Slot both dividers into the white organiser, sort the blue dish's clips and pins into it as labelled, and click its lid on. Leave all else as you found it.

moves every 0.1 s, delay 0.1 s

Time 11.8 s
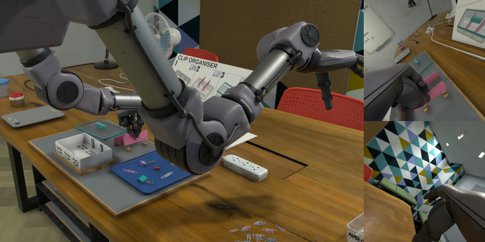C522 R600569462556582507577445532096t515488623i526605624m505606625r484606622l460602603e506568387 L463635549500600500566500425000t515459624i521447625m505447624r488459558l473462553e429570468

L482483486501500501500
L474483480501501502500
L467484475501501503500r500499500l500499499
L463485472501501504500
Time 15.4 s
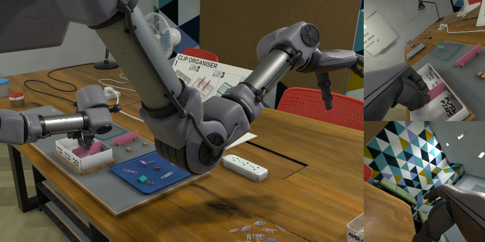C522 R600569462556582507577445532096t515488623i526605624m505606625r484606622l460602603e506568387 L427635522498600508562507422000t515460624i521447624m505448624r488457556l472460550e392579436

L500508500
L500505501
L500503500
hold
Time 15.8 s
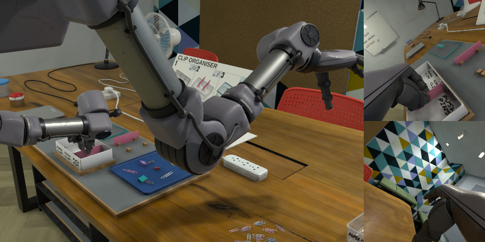C522 R600569462556582507577445532096t515488623i526605624m505606625r484606622l460602603e506568387 L427637522498600509562508422000t515460624i521448624m505448624r488457556l472460550e392579436

hold
Lt501492498i500505498m500504498
Lt500497499i500502499m500501499
Lt500501500i500499500m500499500
hold
Lt500501500i500499500m500499500
Li500499500m500499500
Lt500503500i500497500m500497500
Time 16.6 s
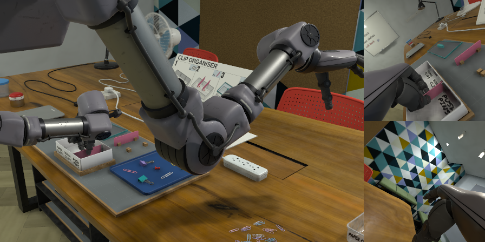C522 R600569462556582507577445532096t515488623i526605624m505606625r484606622l460602603e506568387 L427638522498600508562508422001t515462624i521446624m505447624r488457556l472460550e392579436

Lt500507500i501493501m500492501r500501503l500501503
Lt500508500i501491501m500490501r500501505l500501504
Lr500501505l500501504
Li500496500r500501505l500501505
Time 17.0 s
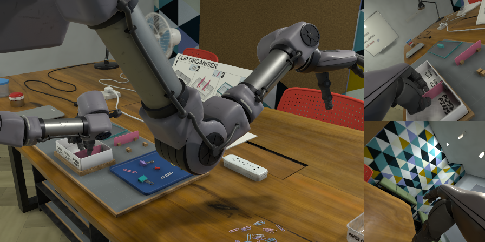C522 R600569462556582507577445532096t515488623i526605624m505606625r484606622l460602603e506568387 L427638522498600508562508422013t515468624i522440625m505440625r488458559l472461553e392579436

Li500498500m500498500r500501504l500501504
L500499500r500502504l500501504
L500491500
L500482501
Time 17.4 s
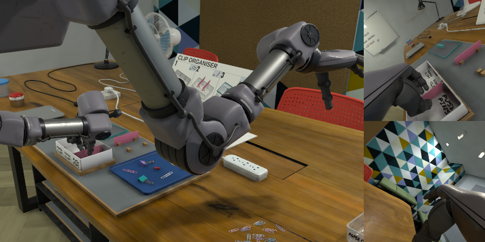C522 R600569462556582507577445532096t515488623i526605624m505606625r484606622l460602603e506568387 L427638522498600508562508422020t515471624i522436625m505435625r489459564l473462558e392579436

L504477507
L509477516499500500500
L518486528498499500500
L525497539498498500500
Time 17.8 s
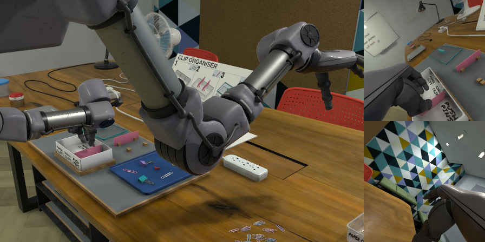C522 R599569462556583507577445532096t515488623i526605624m505606625r484606622l460602603e506568387 L429629525498600508562507422021t515471624i522435625m505435625r489460566l473462559e393579439

L527504543497498499500
L526506542497498499500
L524507539498498499500
L523507536498498499500
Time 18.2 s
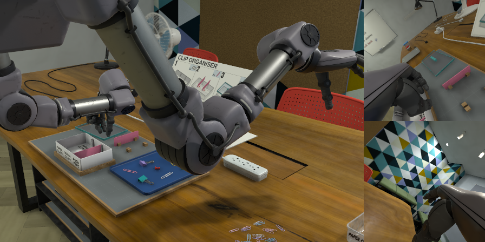C522 R600569463556582507577445532096t515488623i526605624m505606625r484606622l460602603e506568387 L440629543499600504564504424021t515471624i522435625m505435625r489460566l473462559e406578458

L521506532498499499500
L518504528499499499500
L514503522
L510501516500500500500
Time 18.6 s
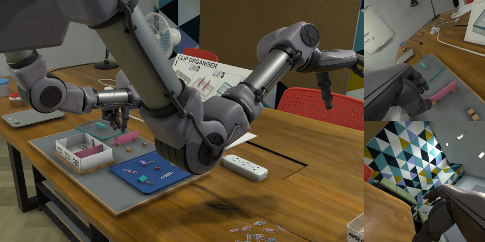C522 R600569462556582507577445532096t515488623i526605624m505606625r484606622l460602603e506568387 L449632557500600500566500425021t515471624i522435625m505435625r489460566l473462559e419572472

L505500509
hold
hold
R500500500
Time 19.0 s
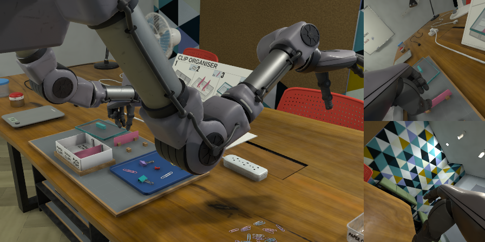C522 R600569463556582507577445532096t515488623i526605624m505606625r484606622l460602603e506568387 L452632562500600500566500425021t515471624i522435625m505435625r489460566l473462559e423569476

L501501500
L501507500
L500513499
L500516499
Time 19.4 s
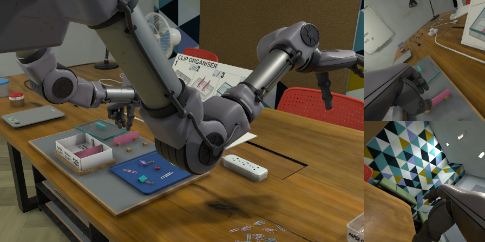C522 R600569463556582507577445532096t515488623i526605624m505606625r484606622l460602603e506568387 L452634562500600500566500425021t515471624i522435625m505435625r489460566l473462559e423569476

L500516500
L500512500
L500509500
L500505500
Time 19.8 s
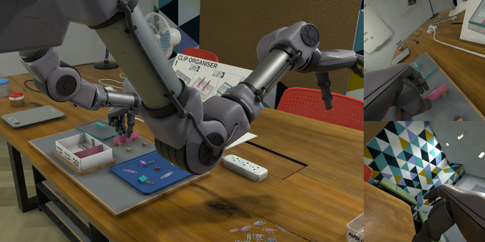C522 R600569463556582507577445532096t515488623i526605624m505606625r484606622l460602603e506568387 L452640562500600500566500425021t515471624i522435625m505435625r489460566l473462559e425568477

L500502500
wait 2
Lt500499500i500501500m500501500
Lt500496500i500505500m500505500
hold
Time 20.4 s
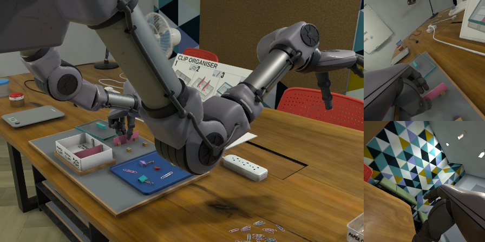C522 R600569463556582507577445532096t515488623i526605624m505606625r484606622l460602603e506568387 L452642562500600500566500425021t515471624i522435625m505435625r489460566l473462559e426567478

Lt500496500i500505500m500505500
Lt500497500i500505500m500505500
Lt500497500i500505500m500505500
Lt500497500i500505500m500505500
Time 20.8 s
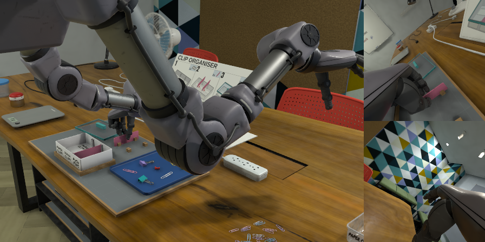C522 R600569462556582507577445532096t515488623i526605624m505606625r484606622l460602603e506568387 L452642562500600500566500425010t515466624i521441625m505441625r489460566l473462559e426567478

Lt500497500i499505500m500505500
Lt500497500i500505500m500505500
Lt500496501
L500499500t501500500m500501500
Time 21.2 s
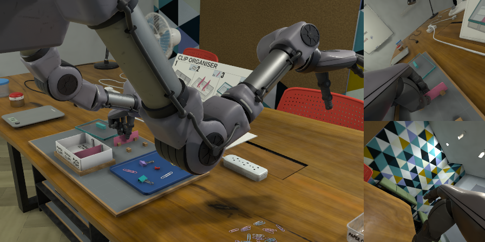C522 R600569462556582507577445532096t515488623i526605624m505606625r484606622l460602603e506568387 L452642562500600500566500425001t515463624i521447626m505447626r489460566l473462559e426567478

L500497500t501494497i500503498m500502498r500500499l500500499
L500495500t501489495i500506497m500505497r500500497l500500497
L500491500t501486495i499507497m500506497
L500488500r500500497
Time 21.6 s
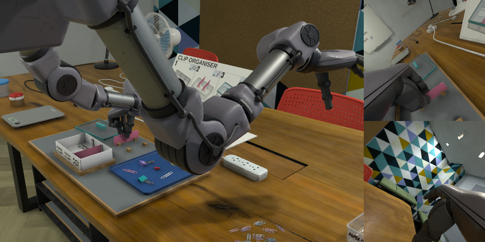C522 R600569462556582507577445532096t515488623i526605624m505606625r484606622l460602603e506568387 L452640562500600500566500425000t515462624i521449625m505449625r489460565l473462558e425568477

L500488500m500506497r500500497l500500498
L499489500l500500498
L500493500r500500497l500500498
L500498500r500499497l500499498
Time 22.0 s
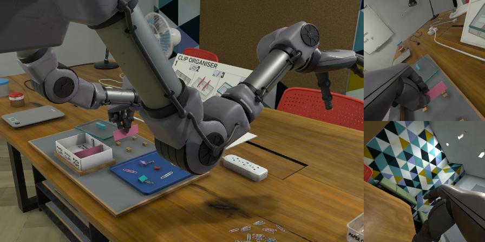C522 R600569462556583507577445532096t515488623i526605624m505606625r484606622l460602603e506568387 L452636562500600501566500425000t515461624i521449625m505449625r489460561l473462556e424569476

hold
Lr500499498l500499498
L499499499
L496492497
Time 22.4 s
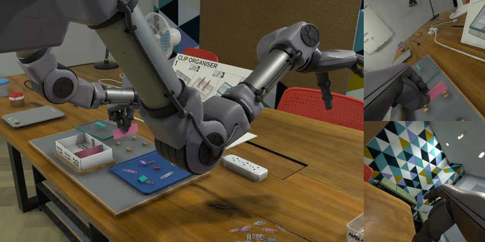C522 R600569462556582507577445532096t515488623i526605624m505606625r484606622l460602603e506568387 L452635562500600500566500425000t515461624i521449625m505449625r488459557l473461553e424569476

L491486493r500499499l500499499
L482483486501500500500
L474483479502501500500
L467485473503501500500
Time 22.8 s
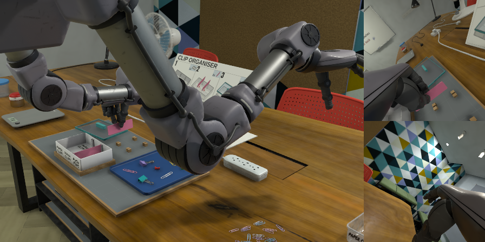C522 R600569463556583507577445532096t515488623i526605624m505606625r484606622l460602603e506568387 L448629558500600501566501425000t515461624i521449625m505449625r488458556l472460552e417572472

L464487470503501500500r500499499l500499499
L462489469503501500500
L463491470503500500500
L465494472502500500500
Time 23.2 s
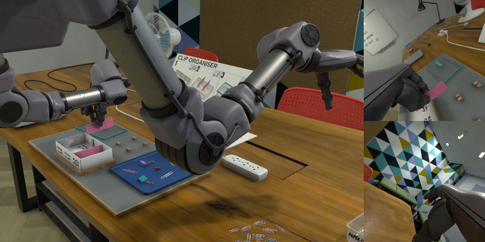C522 R600569462556583507577445532096t515488623i526605624m505606625r484606622l460602603e506568387 L433623546500600506565505424000t515461624i521449625m505449625r488457556l472459551e398578459

L470498476502501500500
L477504482
L483509486
L491512493
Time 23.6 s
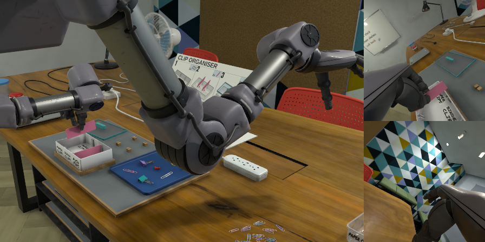C522 R599569462556583507577445532096t515488623i526605624m505606625r484606622l460602603e506568387 L419623535501600510564507424000t515461624i521449625m505449625r488457555l472459551e382577449

L497511498
L500506500
L501502500
hold
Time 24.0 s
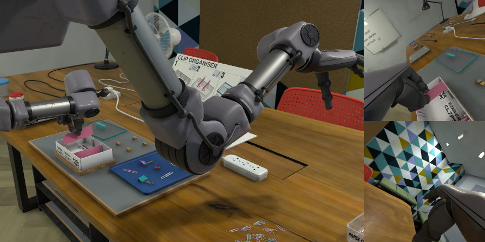C522 R600569462556582507577445532096t515488623i526605624m505606625r484606622l460602603e506568387 L417626534501600509564507424000t515461624i521449625m505449625r488457555l472459551e380577447

L500500500
hold
L500502500501501501500
L500504500502501501500
L500506499
L500505499
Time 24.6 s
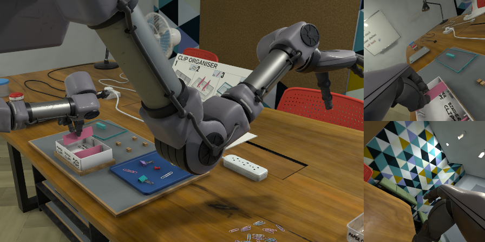C522 R600569462556582507577445532096t515488623i526605624m505606625r484606622l460602603e506568387 L417627534500599511564508423000t515461624i521449625m505449625r488457555l472459551e380577447

L499503499
L499503499499500501500
L499503500498500502500
L501503501497500503500
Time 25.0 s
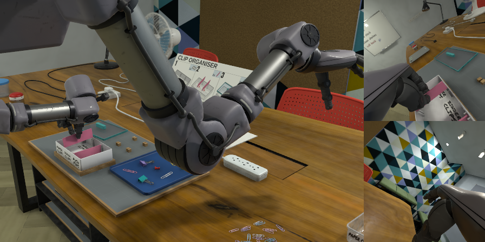C522 R599569462556583507577445532096t515488623i526605624m505606625r484606622l460602603e506568387 L417629533499599511563509423000t515461624i521449625m505449625r488457555l472459551e380577446

L502503501497500503500
L502504501498500502500
L500504501
L500504501500500501500
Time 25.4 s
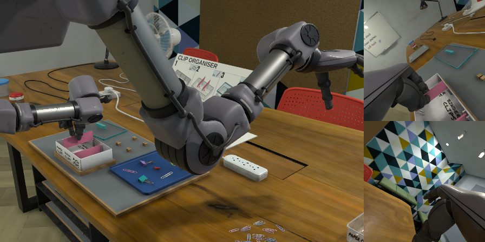C522 R600569462556582507577445532096t515488623i526605624m505606625r484606622l460602603e506568387 L417631533495600507563508423000t515461624i521449625m505449625r488457555l472459551e383577448

hold
hold
L500500500
hold
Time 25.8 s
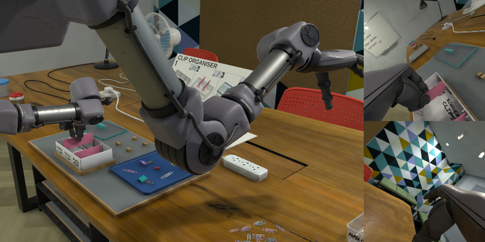C522 R600569462556582507577445532096t515488623i526605624m505606625r484606622l460602603e506568387 L417632534495600507563509423000t515461624i521449625m505449625r488457555l472459551e384578448

L500501500
L500504500
L500508500501501500500
L500510499
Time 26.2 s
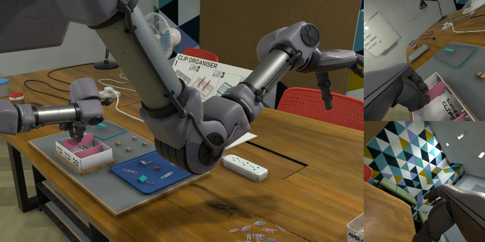C522 R600569463556582507577445532096t515488623i526605624m505606625r484606622l460602603e506568387 L417632534495600507563509423000t515461624i521449625m505449625r488457555l472459551e384578448

L500510499501500501500
L500509500
L500508500501500500500
L500506500
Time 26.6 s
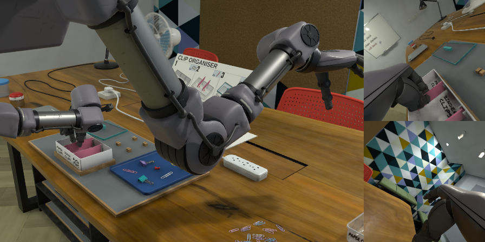C522 R600569462556582507577445532096t515488623i526605624m505606625r484606622l460602603e506568387 L417637533494599508563510423000t515461624i521449625m505449625r488457555l472459551e385578447

L499504499
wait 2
Lt501491497i500505498m500504498
Lt500497499i500502499m500501499
Lt500501500i500499500m500499500
hold
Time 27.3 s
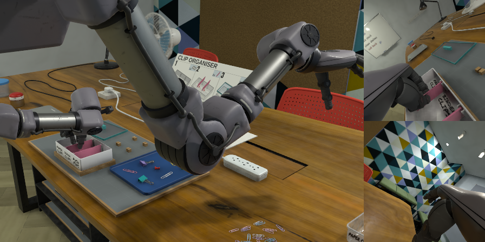C522 R600569463556582507577445532096t515488623i526605624m505606625r484606622l460602603e506568387 L417638534494599509562511423000t515462624i521448625m505449625r488457555l472459551e385578447

Lt500501500i500499500m500499500
Lt500501500i500499500m500499500
Lt500503500i500497500m500497500
Lt500507500i501492500m500491500r500501503l500501502
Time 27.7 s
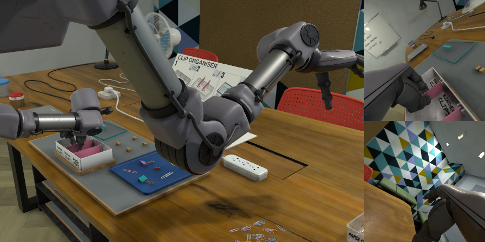C522 R600569462556582507577445532096t515488623i526605624m505606625r484606622l460602603e506568387 L417638533494599509563511423002t515463624i521447625m505447625r488457555l472459551e385578447

Lt500509500i501489500m500489500r500501505l500501504
Lr500501506l500501504
Lt500503500r500501506l500501505
Lt500500501r500501505l500501504
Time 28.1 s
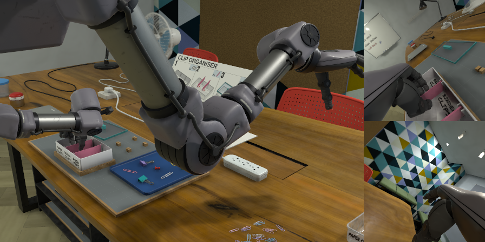C522 R600569462556582507577445532096t515488623i526605624m505606625r484606622l460602603e506568387 L417638533494599509562511423020t515471624i522437625m505437625r488458560l472460554e385578447

L500499500r500501504l500501504
L500492500l500501503
L501484500
L503476499499500500500
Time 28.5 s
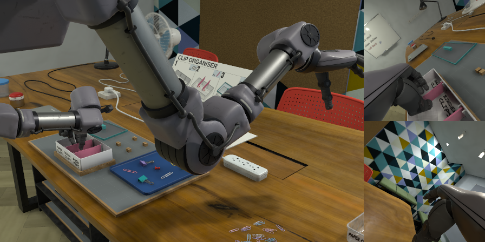C522 R600569462556582507577445532096t515488623i526605624m505606625r484606622l460602603e506568387 L417637533494599509562511423022t514472625i522435625m505436625r489460565l473462559e385578446

L508473498498500499500
L516478495496500497500
L523487492494500496500
L523492492495500497500
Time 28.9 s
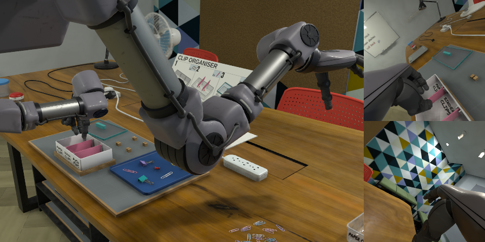C522 R599569463556582507577445532096t515488623i526605624m505606625r484606622l460602603e506568387 L422626531497600505563505422021t515472625i522435625m505436625r489460566l473462560e386578447

L518494494497500498500
L509496497498500499500
hold
L500500500
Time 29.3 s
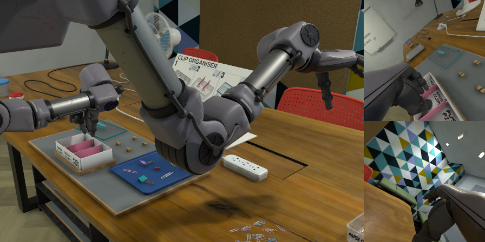C522 R600569462556582507577445532096t515488623i526605624m505606625r484606622l460602603e506568387 L429624529500600500563500422021t515472625i522435625m505436625r489460566l473462560e392579446

hold
hold
Lt500504501i500494502m500503498
Lt500516502i502481503m500515486
Lt500530500i503469501m500520469
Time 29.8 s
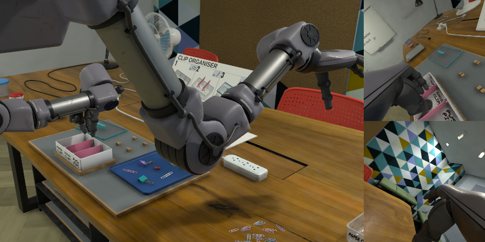C522 R600569463556582507577445532096t515488623i526605624m505606625r484606622l460602603e506568387 L429624529500600500563500422024t514474625i522432627m505438623r489460566l473462560e393579446

Lt501533498i503468497m500516457
Lt501526496i502478496
hold
Lm500500494
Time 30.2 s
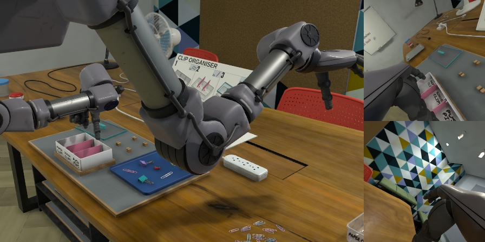C522 R600569462556582507577445532096t515488623i526605624m505606625r484606622l460602603e506568387 L429624529500600500563500422064t515506625i526398625m505457581r489460566l473462560e393579446

Lm500500496
hold
hold
B499500499
B496503493
